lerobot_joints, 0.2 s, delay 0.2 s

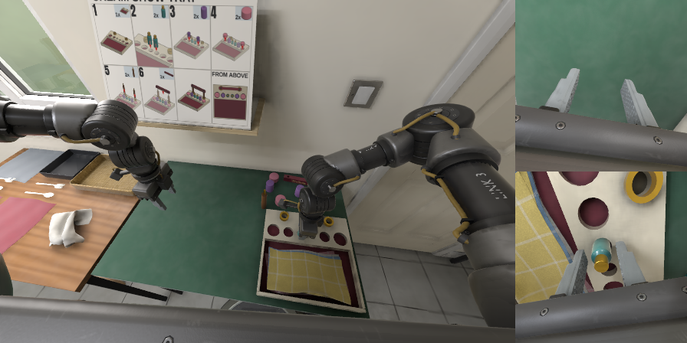R joints 91 17 -118 122 -66 -14 108, 384 -141 841, 0 0 -100, 99 -10 0, 38. L joints 109 48 -118 126 -72 2 69, 425 322 952, 0 0 -100, 99 -10 0, 55. Torso joints 749. Base. Head 3 49. Camera 129 4 1443, 66 3 -75, 5 -100 0
{"right_j1.pos": 90.6, "right_j2.pos": 17.2, "right_j3.pos": -117.6, "right_j4.pos": 122.5, "right_j5.pos": -66.2, "right_j6.pos": -13.7, "right_j7.pos": 108.2, "right_grip.pos": 35, "left_j1.pos": 108.7, "left_j2.pos": 48.4, "left_j3.pos": -117.6, "left_j4.pos": 126.0, "left_j5.pos": -72.2, "left_j6.pos": 2.3, "left_j7.pos": 69.2, "left_grip.pos": 50, "t1.pos": 749.2, "forward.pos": 0.0, "left.pos": 0.0, "turn_left.pos": 0.0, "pan.pos": 2.9, "tilt.pos": 48.6}

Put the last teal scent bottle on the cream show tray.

{"right_j1.pos": 95.6, "right_j2.pos": 20.0, "right_j3.pos": -116.2, "right_j4.pos": 125.9, "right_j5.pos": -66.8, "right_j6.pos": -9.4, "right_j7.pos": 108.7, "right_grip.pos": 35, "left_j1.pos": 108.1, "left_j2.pos": 48.3, "left_j3.pos": -117.7, "left_j4.pos": 125.9, "left_j5.pos": -71.9, "left_j6.pos": 1.6, "left_j7.pos": 69.1, "left_grip.pos": 50, "t1.pos": 753.5, "forward.pos": 0.0, "left.pos": 0.0, "turn_left.pos": 0.0, "pan.pos": 2.9, "tilt.pos": 48.6}
